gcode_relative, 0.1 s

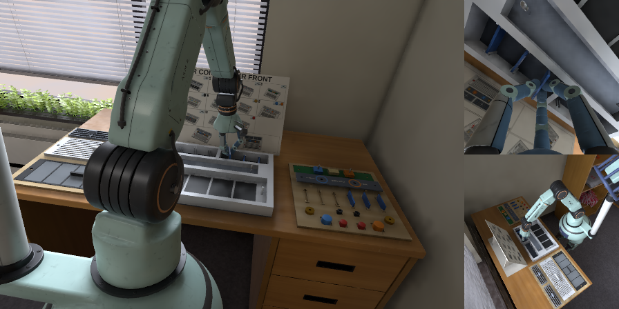R 440 -97 57, 4 -9 -100, -20 98 -9, 2, tips 0 -11 147, 7 4 146, -7 4 146. Base. Camera -364 -177 562, 84 7 -54, 13 -99 7

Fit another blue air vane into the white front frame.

G91 G1 X0.2 Y0.1 Z-1.3 A0.0 B0.0 C-3.4 S0.0
